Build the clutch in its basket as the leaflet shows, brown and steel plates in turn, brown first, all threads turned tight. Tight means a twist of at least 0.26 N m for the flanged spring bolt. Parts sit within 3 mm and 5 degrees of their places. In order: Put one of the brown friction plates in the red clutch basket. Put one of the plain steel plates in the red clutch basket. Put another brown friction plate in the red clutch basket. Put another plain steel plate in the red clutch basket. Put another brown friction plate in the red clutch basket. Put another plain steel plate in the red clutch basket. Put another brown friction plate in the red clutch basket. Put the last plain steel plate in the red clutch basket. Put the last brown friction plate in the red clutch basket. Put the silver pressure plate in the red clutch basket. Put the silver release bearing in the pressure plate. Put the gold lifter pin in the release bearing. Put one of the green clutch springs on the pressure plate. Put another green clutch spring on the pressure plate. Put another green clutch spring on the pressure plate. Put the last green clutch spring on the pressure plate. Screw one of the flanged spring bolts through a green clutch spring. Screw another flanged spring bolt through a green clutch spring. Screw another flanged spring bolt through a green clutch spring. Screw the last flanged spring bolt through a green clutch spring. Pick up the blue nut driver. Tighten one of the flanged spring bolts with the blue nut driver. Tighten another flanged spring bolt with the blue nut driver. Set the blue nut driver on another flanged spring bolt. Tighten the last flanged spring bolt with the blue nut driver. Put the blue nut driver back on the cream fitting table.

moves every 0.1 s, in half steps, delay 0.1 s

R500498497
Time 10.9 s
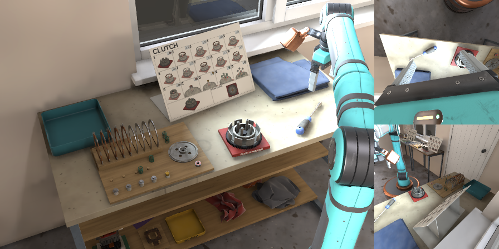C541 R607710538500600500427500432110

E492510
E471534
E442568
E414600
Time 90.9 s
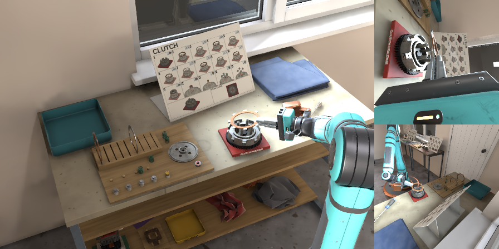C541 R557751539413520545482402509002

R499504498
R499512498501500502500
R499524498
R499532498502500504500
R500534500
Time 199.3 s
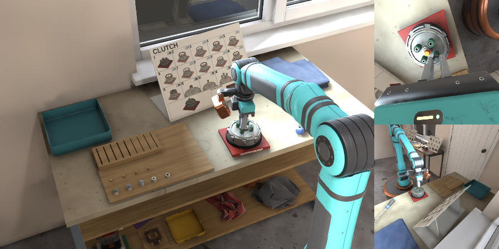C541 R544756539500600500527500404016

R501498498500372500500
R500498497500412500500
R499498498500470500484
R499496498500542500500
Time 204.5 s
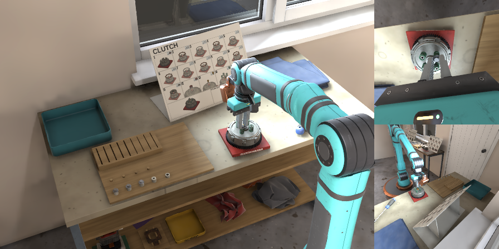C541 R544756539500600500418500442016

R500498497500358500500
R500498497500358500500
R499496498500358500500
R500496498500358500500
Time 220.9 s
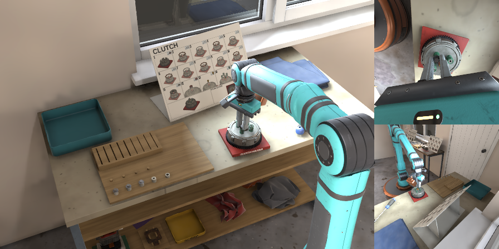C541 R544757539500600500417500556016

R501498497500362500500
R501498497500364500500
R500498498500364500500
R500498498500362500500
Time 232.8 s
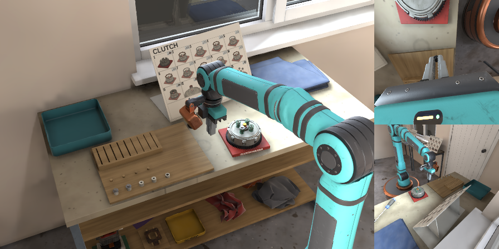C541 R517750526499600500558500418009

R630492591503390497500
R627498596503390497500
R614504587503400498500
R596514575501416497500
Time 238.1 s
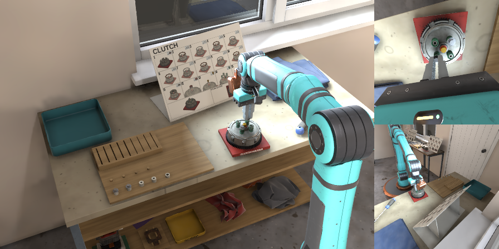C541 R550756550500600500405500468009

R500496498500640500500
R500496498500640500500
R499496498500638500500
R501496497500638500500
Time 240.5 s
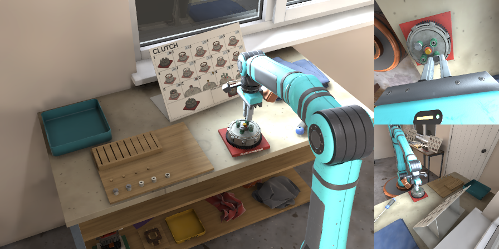C541 R550756550500600500458500591016

R500498497500358500500
R500498497500358500500
R501498497500358500500
R501496497502358499500
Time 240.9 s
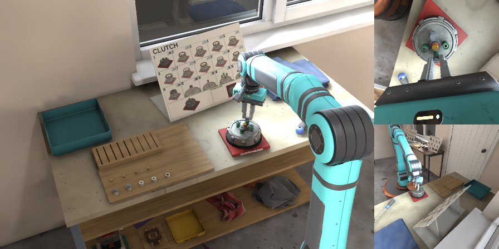C541 R550756550500600500405500530016

R500496498502358500500
R500498498500358500500
R499498497500358500500
R499498497500358500500
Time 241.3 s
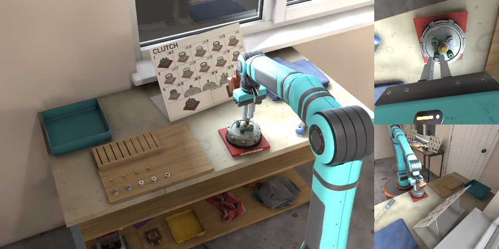C541 R550756550500600500419500441016

R500496497500358500500
R500496497500358500500
R501498497500358500500
R500498498500358500500
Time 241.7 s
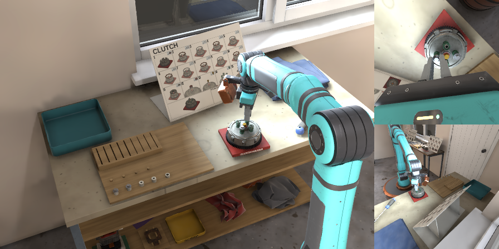C541 R550756550500600501489501401016

R500498498500358500500
R500498498500358500500
R501498498498372499500
R500498497498412499500
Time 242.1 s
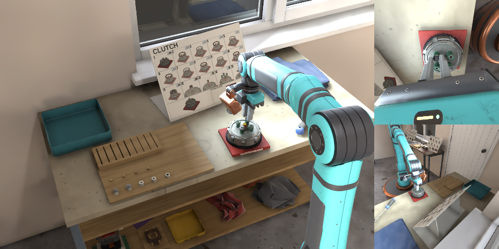C541 R550756550500600501566501425016

R500496497500470500484
R500496497500542500500
R501496497500596500500
R500496497500628500500
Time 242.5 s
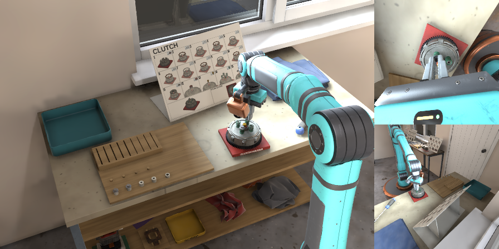C541 R550756550500600500579500439009

R500496497500640500500
R499496497500642500500
R499496497500642500500
R500496498500642500500
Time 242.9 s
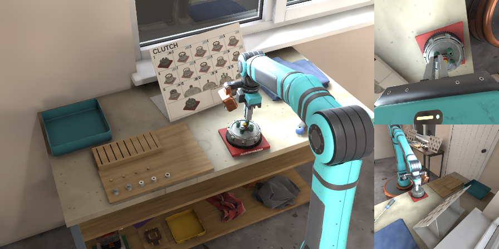C541 R550756550500600500514500401009

R500496498502642500500
R499496498502642499500
R501496497502642499500
R500496497500642500500
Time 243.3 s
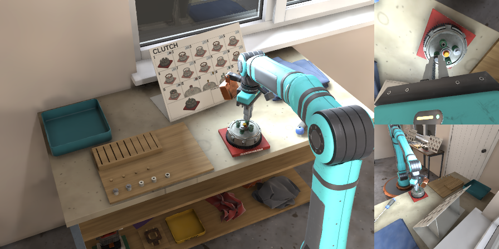C541 R550756550500600500437500423009

R500496497500642500500
R499496497500642500500
R501496498500642500500
R500496498500642500500
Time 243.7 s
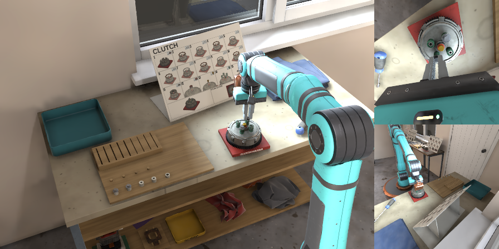C541 R550757550500600500400500495009

R500496498500642500500
R501496497500642500500
R501496497500642500500
R500496497499642499500
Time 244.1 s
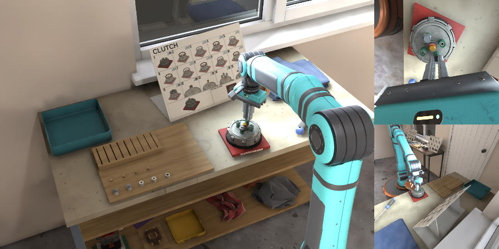C541 R550757550499600500429499570009

R499496497498642499500
R499496497498642499500
R500496498500642500500
R500498498500642500500
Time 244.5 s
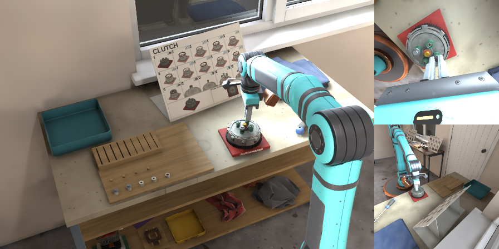C541 R550757550500600500514500599009

R500498498500642500500
R501498497500636500500
R500498497500596500500
R500496497500552500500
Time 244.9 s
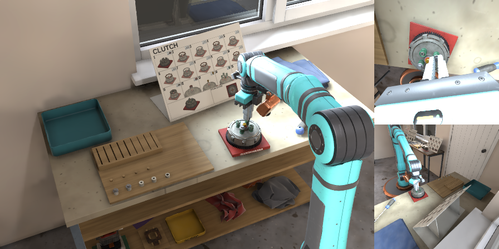C541 R550757550500600500576500565009

hold
hold
hold
hold
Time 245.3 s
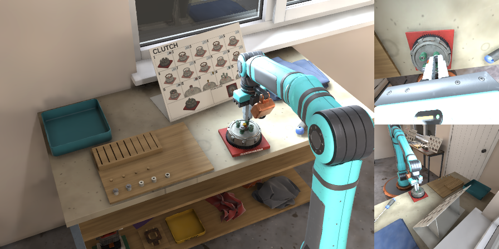C541 R550757550500600500589500546009

R499496497500454500510
R499496497500408500507
R499496497500372500500
R501498498500360500500
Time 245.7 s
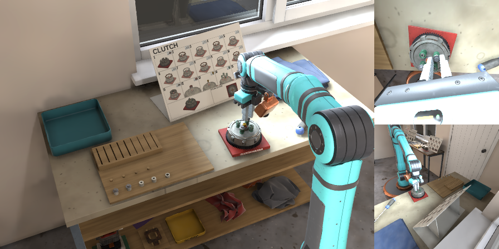C541 R550756550500600500571500571016

R500498497500358500500
R501498497500358500500
R499498496500358500500
R500498498502358500500
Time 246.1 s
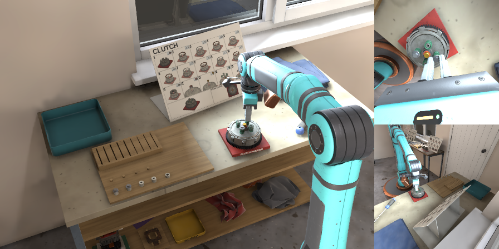C541 R550757550500600500496500600016

R500498498502358500500
R501496498502358501500
R499496497500358500500
R500496497500358500500
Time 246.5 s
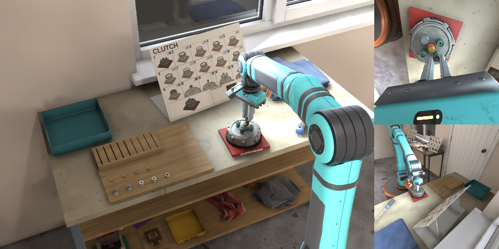C541 R550757550500600500417500556016

R501498497502358499500
R501498497502358499500
R500498498500358500500
R500496498500358500500
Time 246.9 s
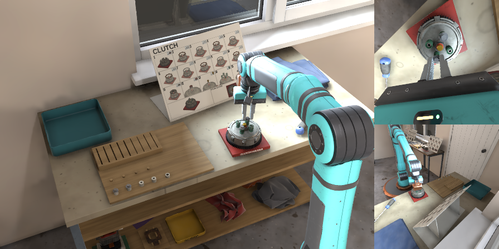C541 R550757550500600500401500487016

R500498498500358500500
R499496497500358500500
R500498497500358500500
R500498497500358500500
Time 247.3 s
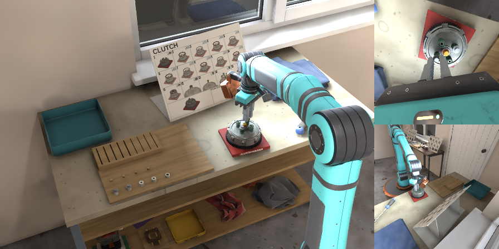C541 R550757550500600500443501418016

R501498497500358500500
R501496498500358500500
R500496498500358500500
R500498498500358500500
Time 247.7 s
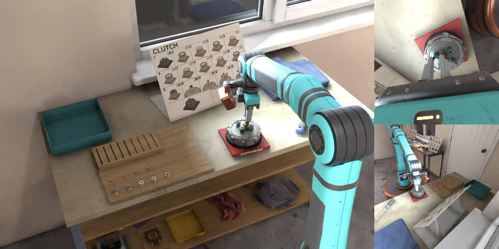C541 R550757550500600501532501405016

R499498497500360500500
R499498497498396499500
R500496497499444499484
R500498497500516500500
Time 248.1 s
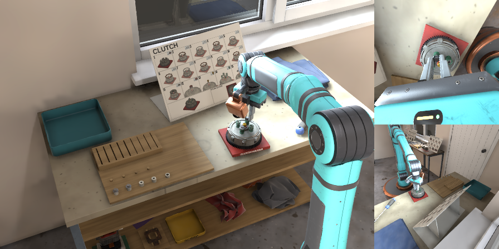C541 R550757550500600500582500442012

R501498497500576500500
R500498497500618500500
R500498497500638500500
R500498497500642500500
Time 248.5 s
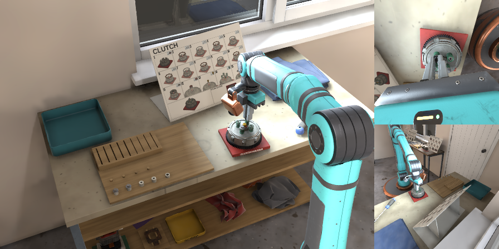C541 R550757550500600500542500409009

R501498498500642500500
R500498498500642500500
R500498498500642500500
R500498498502642500500
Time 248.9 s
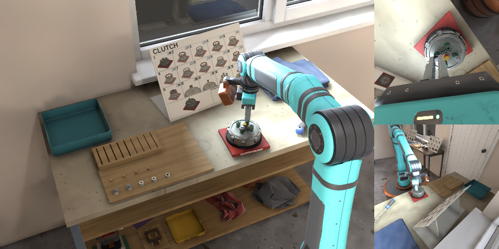C541 R550757550500600500461500408009

R501498497502642499500
R501498497500642500500
R500498497500642500500
R499498497500642500500
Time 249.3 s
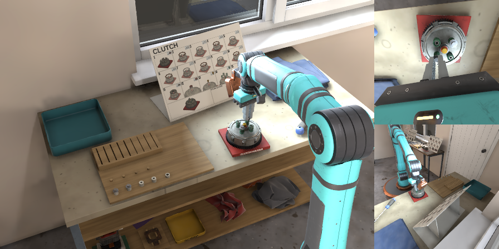C541 R550757550500600500410500457009

R501498496500642500500
R501498496500642500500
R500498496500642500500
R499498498499642498500
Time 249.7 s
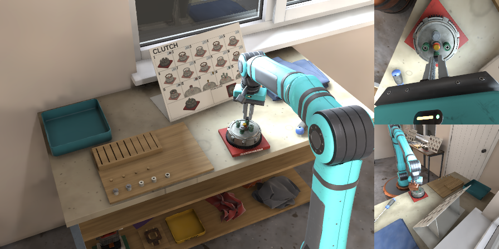C541 R550757550499600500407499537009

R501498497499642498500
R500498497500642500500
R500498497500642500500
R499498497500642500500
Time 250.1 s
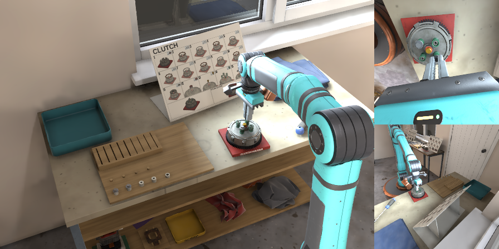C541 R550757550500600500465500594009

R499498498500642500500
R500498498500642500500
R500498498498642500500
R499498498498642501500
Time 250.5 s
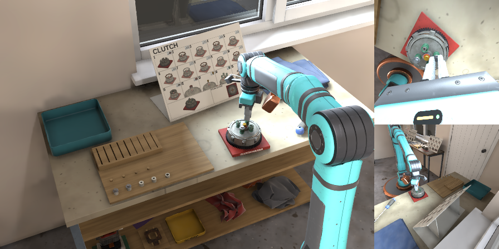C541 R550757550500600501555499584009

R501498497498614501500
R500498497501568501510
R500498497502500501507
R499498497500434500500
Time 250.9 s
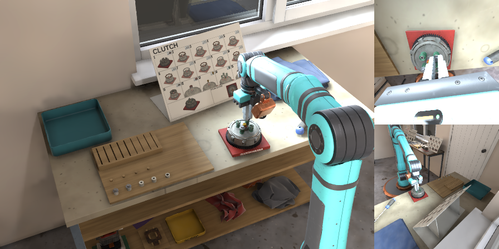C541 R550757550500600500587500549009

R499498497500388500500
R500498497500366500500
R500498497500358500500
R501496497500358500500
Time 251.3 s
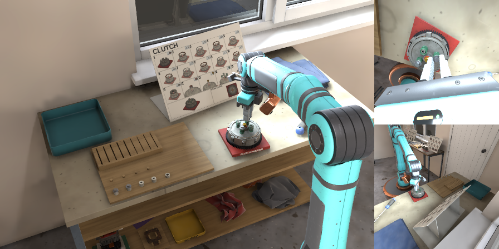C541 R550757550500600500535500594016

R499496498502358499500
R500496498502358500500
R500498498502358500500
R501498498500358500500
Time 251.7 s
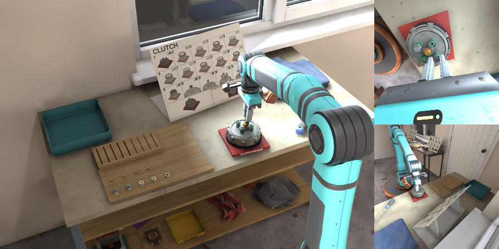C541 R550757550500600500463500593016

R501498498500358500500
R500496497500358500500
R500496497500358500500
R500496496502358499500
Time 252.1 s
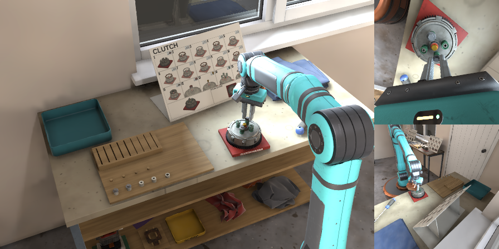C541 R550757550500600500407500536016

R499498498502358501500
R500498498502358502500
R500498498500358500500
R501498498500358500500
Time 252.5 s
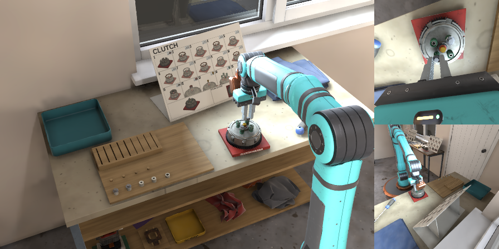C541 R550757550500600500411500455016

R499496497500358500500
R500496497500358500500
R501496497500358500500
R501498497500358500500
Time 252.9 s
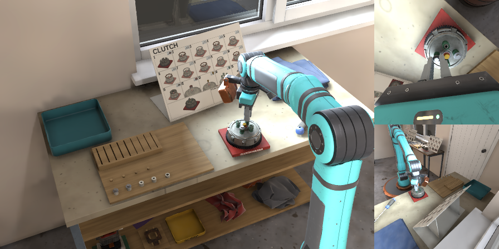C541 R550757550500600500473500404016

R500498498500358500500
R500498498500358500500
R499498498500358500500
R499498497500378500500
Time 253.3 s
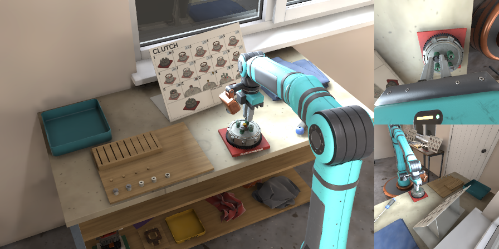C541 R550757550500600500561500421016

R500498497500422500500
hold
R500496497
hold
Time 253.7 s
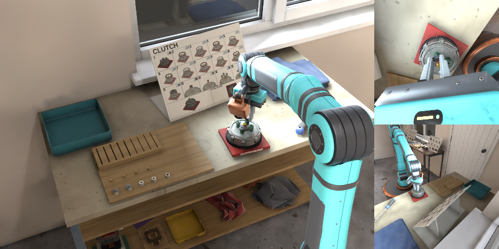C541 R550757550499600500584500446016

hold
R501498497500546500484
R501498497500592500500
R500498497500628500500
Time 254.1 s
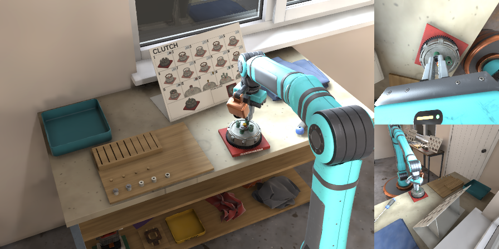C541 R550757550500600500577500437010

R500498497500640500500
R499498497500642500500
R499498497500642500500
R500498498500642500500
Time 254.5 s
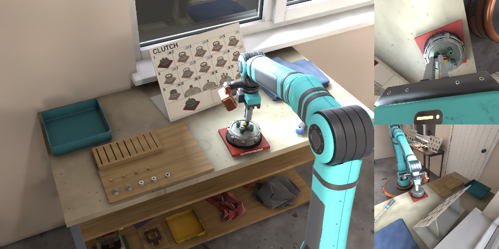C541 R550757550500600500508500400009

R500498498500642500500
R500498498500642500500
R501498497502642499500
R500498497502642499500
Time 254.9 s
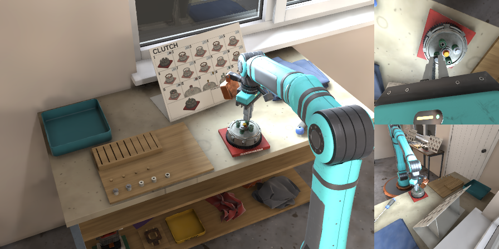C541 R550757550500600500432499427009

R500498497501642498500
R499498497500642500500
R501498498500642500500
R500498498500642500500
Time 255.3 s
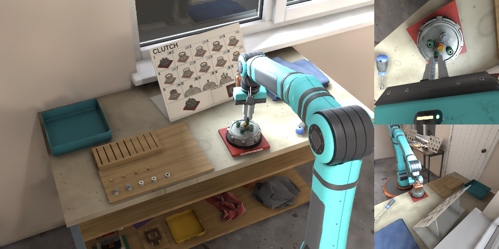C541 R550757550500600500400500501009

R500498498500642500500
R499498498500642500500
R501498497500642500500
R500498497500642500500
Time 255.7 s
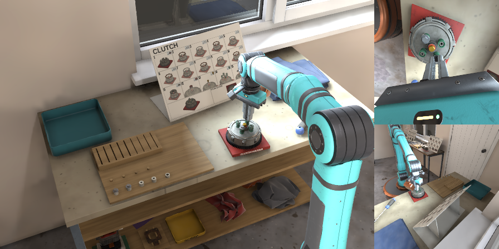C541 R550757550500600500433500574009

R500498497500642500500
R499498497500642500500
R500498498500642500500
R500498498498642500500
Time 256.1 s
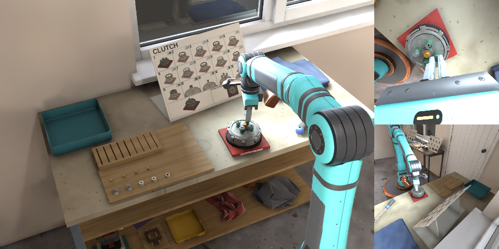C541 R550757550500600501510499600009

R500498498498642500500
R501498497498640501500
R500498497500606500500
R500498497500558500510
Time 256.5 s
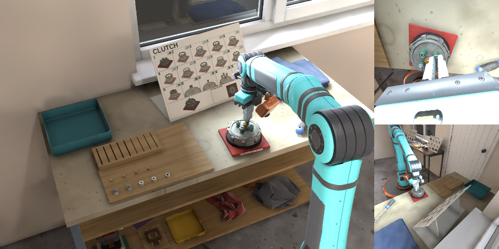C541 R550757550500600500584500555009

R499498497500486500507
R499498497500422500500
R499498497500380500500
R500496497502362501500
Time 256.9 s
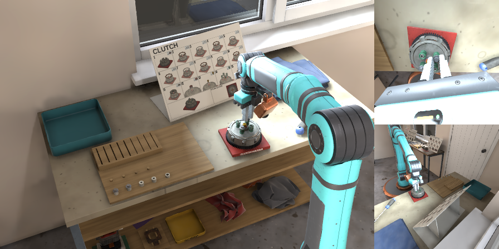C541 R550757550500600500573500568016

R500496497500358500500
R501496497500358500500
R499498498500358500500
R500498498502358500500
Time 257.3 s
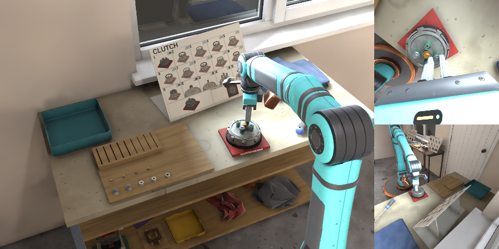C541 R550757550500600500500500600016

R500498498502358500500
R501496496502358501500
R499496497500358500500
R500498497500358500500
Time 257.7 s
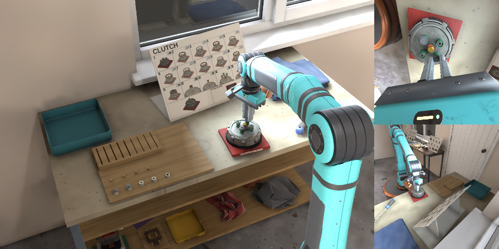C541 R550757550500600500426500567016

R499498498500358500500
R501498497500358500500
R500496498502358500500
R500496498502358500500
